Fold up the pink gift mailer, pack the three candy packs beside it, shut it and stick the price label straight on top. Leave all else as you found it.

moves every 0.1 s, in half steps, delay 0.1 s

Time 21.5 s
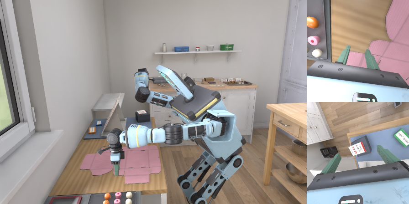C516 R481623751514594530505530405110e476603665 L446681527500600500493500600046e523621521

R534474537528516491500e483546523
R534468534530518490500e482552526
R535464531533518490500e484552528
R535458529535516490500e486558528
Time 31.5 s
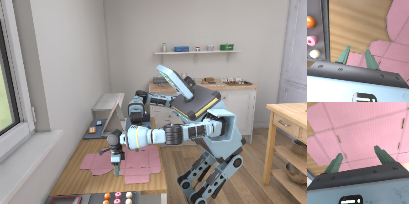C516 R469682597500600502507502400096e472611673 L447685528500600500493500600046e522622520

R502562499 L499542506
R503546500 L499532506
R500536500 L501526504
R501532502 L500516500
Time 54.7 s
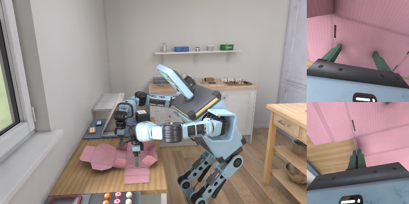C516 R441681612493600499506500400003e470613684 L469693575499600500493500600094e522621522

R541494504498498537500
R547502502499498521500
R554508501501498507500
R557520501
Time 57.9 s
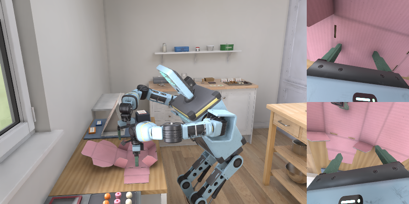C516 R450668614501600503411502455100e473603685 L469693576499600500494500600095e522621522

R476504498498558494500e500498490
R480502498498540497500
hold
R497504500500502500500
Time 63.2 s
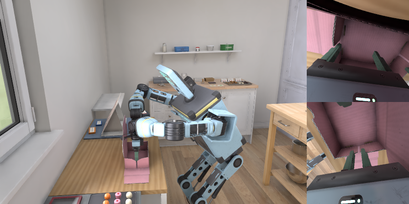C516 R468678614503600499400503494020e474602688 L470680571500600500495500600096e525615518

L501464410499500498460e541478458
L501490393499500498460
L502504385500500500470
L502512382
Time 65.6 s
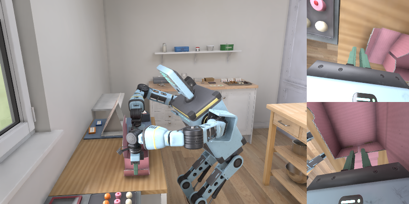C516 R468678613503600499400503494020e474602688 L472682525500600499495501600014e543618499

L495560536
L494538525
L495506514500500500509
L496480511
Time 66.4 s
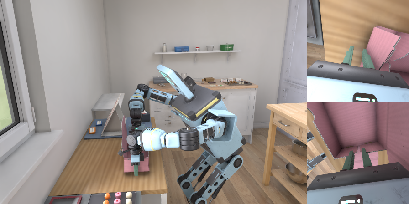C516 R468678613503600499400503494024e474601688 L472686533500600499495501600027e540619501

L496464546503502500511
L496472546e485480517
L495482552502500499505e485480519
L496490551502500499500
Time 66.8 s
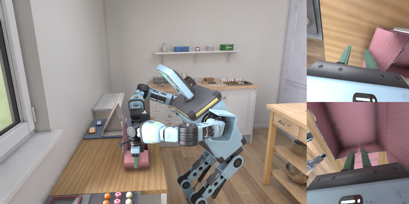C516 R469678613503600499400503494021e474601688 L472677540500600499495501600041e538615504

L496492546
L493486543
L493490541
L496496528
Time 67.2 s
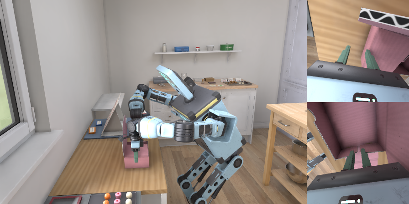C516 R469678613503600499400503494020e474602688 L471674550500600499495501600044e534612508

hold
hold
hold
hold
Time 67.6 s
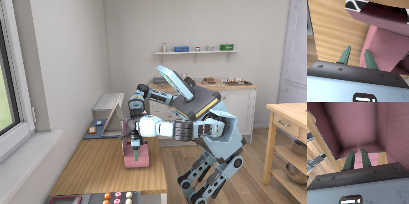C516 R469678613503600499400503494021e474602688 L471673551500600498494502600042e534612509

hold
hold
hold
L495498516
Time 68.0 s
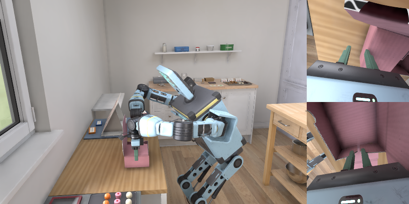C516 R469678613503600499400503494021e474602688 L471673551500600498494502600042e534612509

L495496519
L495502532
L496510546
L496514554
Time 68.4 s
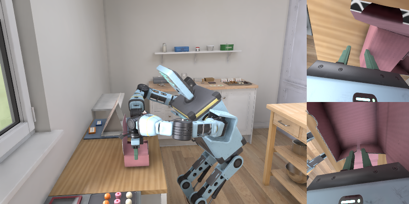C516 R469678613503600500400503494023e474602688 L471673554500600498494502600042e533611510

L496514556
L498510550507504499500
hold
hold
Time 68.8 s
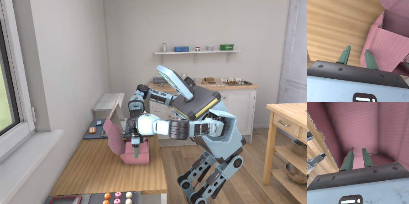C516 R469680614505600501400505494027e473603688 L470675561500600498495502600043e529612514

hold
hold
hold
hold
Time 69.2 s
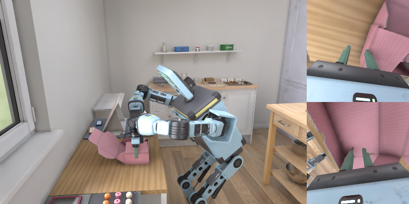C516 R469680614506600501400506494027e473603688 L470675561500600499495501600044e529612514

hold
L497502480
L498498451503502500500e522496476
L498494428502502499500
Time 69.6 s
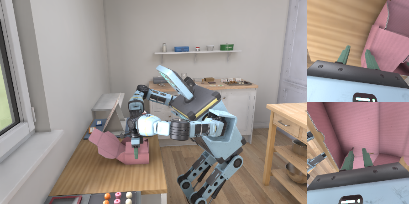C516 R469680614506600500400506494026e473603688 L470675558500600499496501600046e530613513

L498490423502502499500
L498482423
R494520499 L500466424500500500510
R494510499 L499436450
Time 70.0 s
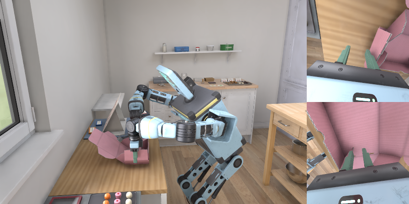C516 R469680614506600500400506494027e473603688 L471671542500600500497500600046e537612506

R494496499 L499416483500500500514
R496482501 L498426524e496458518
R496468501 L498450560499500498510
R496450501 L499478590
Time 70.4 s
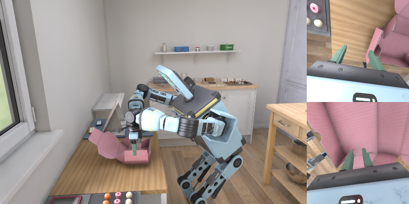C516 R469677614505600500400505494026e474602688 L470655542500600501497499600073e540606506

R491440505500502500539 L498498608500500500509
R465454520e509482521 L497504614
R435480540500502497540 L498506615500500500510
R416498555500502497540 L497506616e457490566
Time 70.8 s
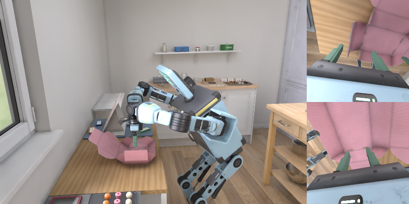C516 R463667617505600500400505495055e475597691 L470654565500600500497500600092e531602516

R416506555500502497540 L497504606e463488567
R449504535502502499533 L499502564
R484502512 L500502520
R499500498
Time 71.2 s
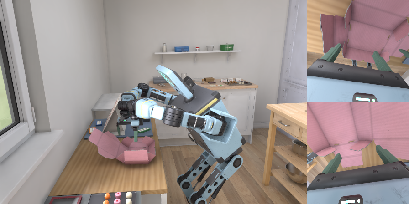C516 R449667626507600500400507497110e475601697 L469655583500600499497501600096e524600528

hold
hold
hold
R503500500 L501498502
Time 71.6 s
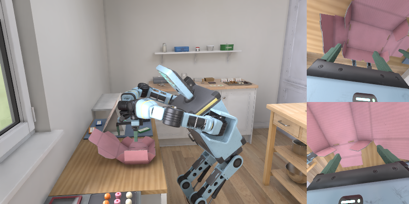C516 R449667626506600501400506497110e475601697 L469655583500600500497500600096e524601528

R503498500
hold
hold
hold
L500544510
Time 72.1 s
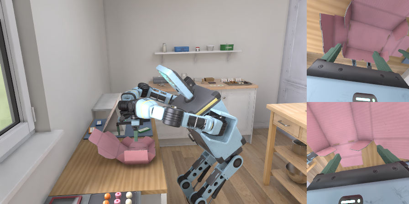C516 R450667626506600501400506497110e475601697 L469654583500600500497500600096e524600528

L499588518497500500500
R500502500 L499602518
L498596514
R503502500 L501590507e486538505
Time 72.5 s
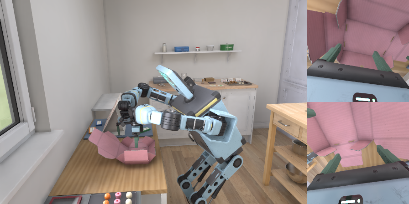C516 R450667626506600501400506497110e475601697 L469667586500600499497501600096e520608530

R504506502499500498500 L501584504498500501500
R502518503 L500576500
R504530502 L500568500
R504536499 L499552498
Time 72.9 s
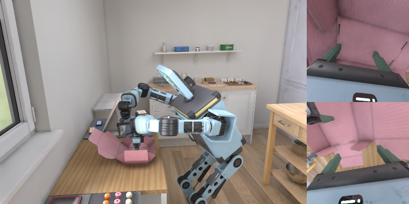C516 R450669627507600500400507497110e474602698 L469688587500600498497502600096e518616531

R504538499 L500540500
R506530501 L499528498
R510520500 L500528497
R523500500500500490500
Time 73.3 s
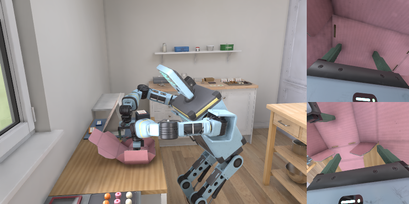C516 R452676627507600500400507497110e473605698 L469693588499600500497500600095e517620530

R533482500501500482500
R540478499501500484500e505486504
R541484501500500490500
R544490501501500494500
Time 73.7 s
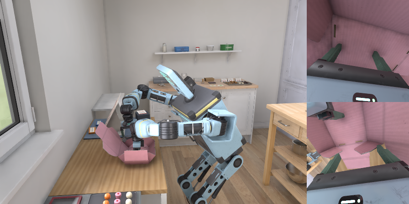C516 R459674627515599500401515497110e474604699 L469693588500600500497500600095e517620530

R544498501501500494500
R543506500
R540510499501500494500
R536514500
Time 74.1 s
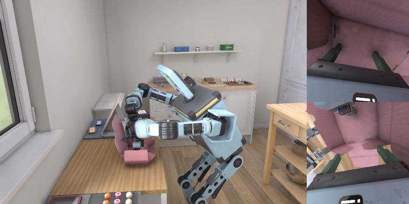C516 R469672627518598501402518497110e475602701 L469693588500600500497500600095e517620530

R527518499499500496495
R516520501499498498500
R507524502501498502490
R501524502
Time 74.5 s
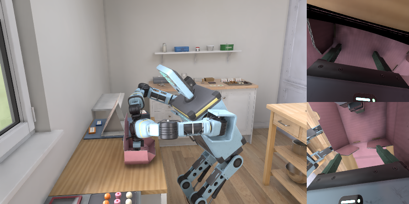C516 R474674627517599500402517497106e475602702 L469693588500600500497500600095e517620530

R498522501501500494487
R491524502
R486526501500500497489
R482528499
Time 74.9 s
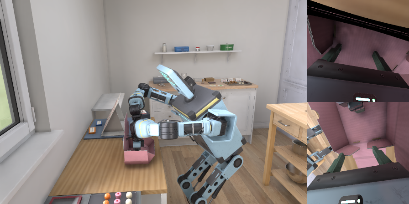C516 R474675627518598500402518497084e475603702 L469693588499600500497500600095e517620530

R486530498501500502490
R482532499501500504500
R486532498502498506492e498500491
R485536497500500510500
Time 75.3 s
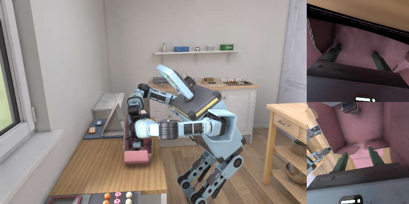C516 R471675627517599500401517497061e474604701 L469693588499600500497500600095e517620530

R490536497500500513497
R489540499499500516500
R492540499502500516500
R494540499502500509500
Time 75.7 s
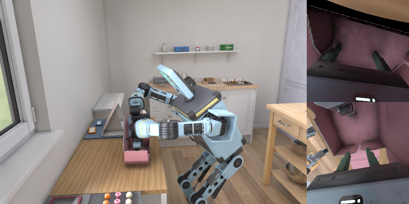C516 R469676626507600499400507497046e475601701 L469693588499600500497500600095e517620530

R498542501
hold
hold
L502480486499500498467
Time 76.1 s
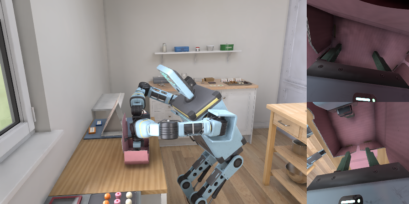C516 R469676626502600499400502497045e475600700 L469693588499600500497500600095e517620530

L502432473500500497460e518458478
L497394464500500500460e526436475
L498388461500500500467
L498392456506500498500
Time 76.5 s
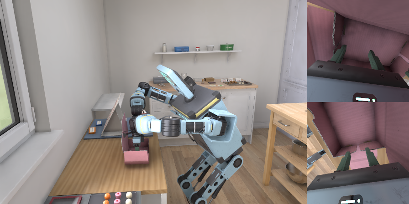C516 R468676626502600499400502497045e476600700 L470684584500600500497500600067e521612526

L496400450513500500497
L497420437518500501500
L500442424522502498503
L497472408526502498500e553514434
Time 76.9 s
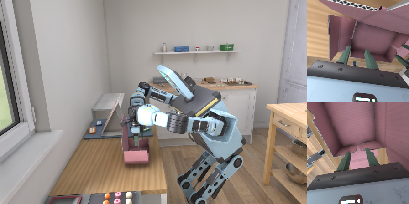C516 R468676626502600499400502497045e476600700 L470659572499600509497491600043e529606517

L497500398530500500500
L498514396530498500500
L498526403527500499504
L495554438526500500500
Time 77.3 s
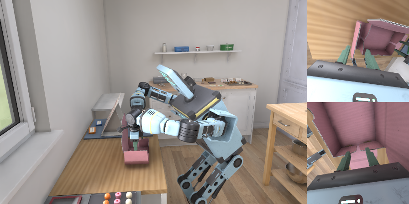C516 R468676626502600499400502497045e476600700 L471656550499595530497470595046e541612502

L495582474526500500500e522552476
L495580506520500500500e509546488
L495564529513500500500e496540498
L496538546507500499500e491520505
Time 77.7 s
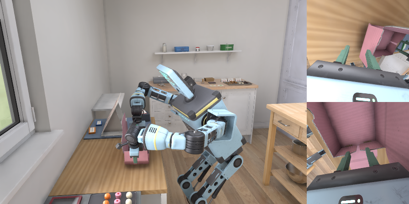C516 R468676626502600499400502497045e476600700 L471669543499588547498453588050e546623497

L496514556
L496504556
L496506551
L496504546
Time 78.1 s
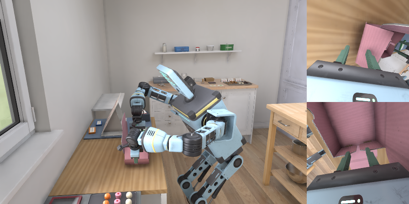C516 R468676626501600499400501497046e475600700 L471674554498586550498450586050e543625499

L496504546
L496504546
L496504546
L496504546e484492515
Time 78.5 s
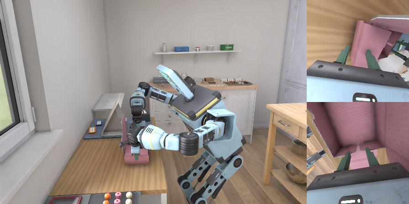C516 R468676626502600499400501497045e475600700 L470674564498587550498450587050e539625502

L496504544
L495502526
L496502508
hold
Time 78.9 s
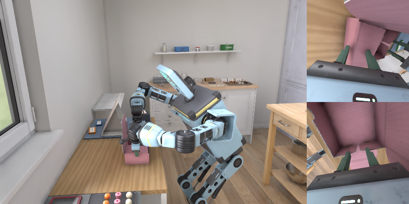C516 R468676626502600499400501497045e475600700 L470674573499587550498450587050e536624505

hold
hold
hold
L493506498
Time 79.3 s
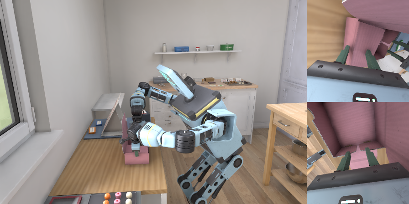C516 R468676626502600499400501497045e476600700 L470674573499587550498450587050e536624505

hold
hold
hold
L494512499480500500500
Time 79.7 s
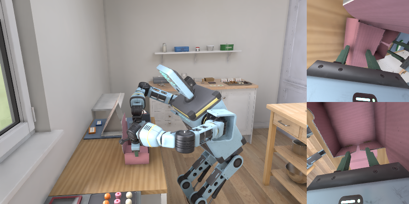C516 R468676626502600499400501497045e476600700 L470674573499587550498450586050e536625505

L494518502460500501497
L492518503455498504500
L490520500457496513500
L486520498459496522500
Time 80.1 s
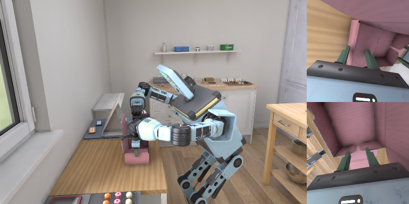C516 R468676626502600499400501497045e475600700 L469677573496597525498475597047e531619510

L480522498462496529500e486460528
L478526497473496534500
L478532497484496535500
L475540494492498539500
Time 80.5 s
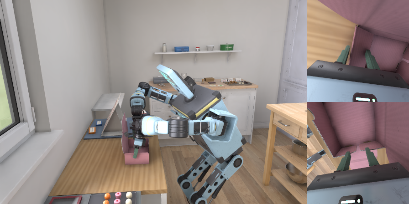C516 R468676626502600499400501497045e475600700 L466682573473596501498499600047e529611515

L475542494497500542486
L483530491501500527500
L492512486501500507474
L492504483
